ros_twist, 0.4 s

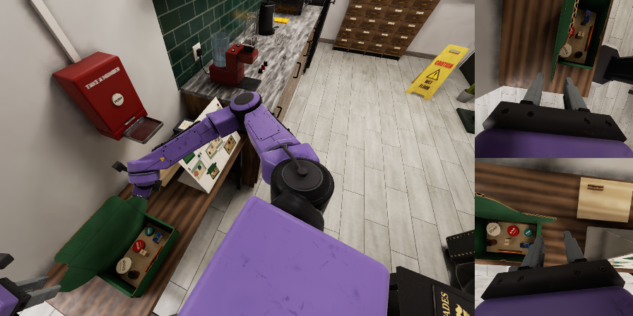R 536 -158 233, 41 5 -91, 38 -92 12, 40. L 540 189 239, 4 -31 -95, -99 -13 0, 40. Base. Head -59 53. Camera 88 -64 840, 31 -52 -80, -86 -51 0

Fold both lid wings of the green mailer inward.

right_twist: {linear: {x: 0.027, y: 0.010, z: 0.018}, angular: {x: -0.03, y: 0.09, z: 0.71}}
right_gripper: {position: 0.040}
left_twist: {linear: {x: 0.000, y: 0.000, z: 0.000}, angular: {x: 0.00, y: 0.00, z: 0.00}}
left_gripper: {position: 0.040}
cmd_vel: {linear: {x: 0.000, y: 0.000}, angular: {z: 0.000}}
head: {pan: 0.00, tilt: 0.00}
